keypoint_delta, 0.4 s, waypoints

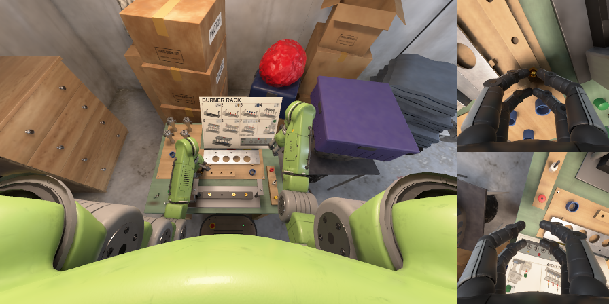R 246 654 358, 0 100 0, -94 0 -35, 22, tips 19 -19 146, 18 19 147, -18 19 147, -18 -19 146. L -164 781 298, 0 100 0, -51 0 -86, 9, tips 19 13 146, 18 -13 146, -18 -6 145, -18 6 145. Base. Head 0 62. Camera 808, 0 88 47, 100 0 0

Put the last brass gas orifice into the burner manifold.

R500500500504500502496500499t500501500i500500500m500501500r500500500 L518470499505500507494500492t500482491i500525487m500520489r500480489 B500500500
